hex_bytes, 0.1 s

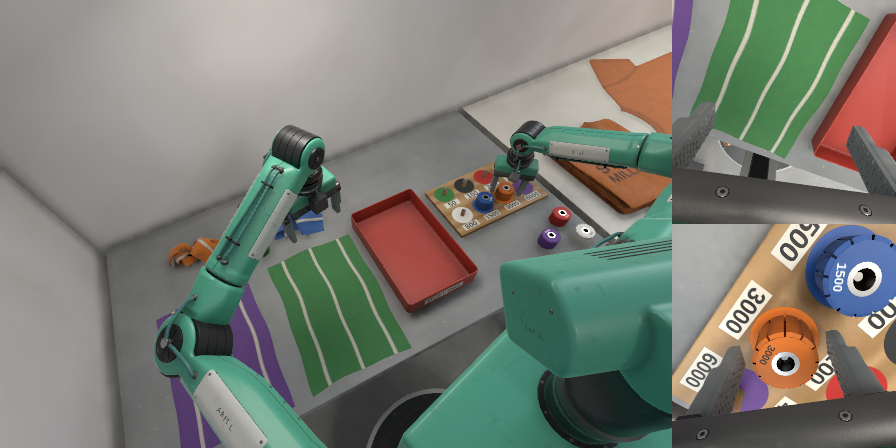R 454 909 764, -1 100 -1, -96 0 28, 68. L -104 640 478, 0 100 0, 78 0 63, 110. Base. Camera 957, -7 80 59, 100 9 0

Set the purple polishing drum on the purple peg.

88B79679580080080061D800800800800800800000800800800
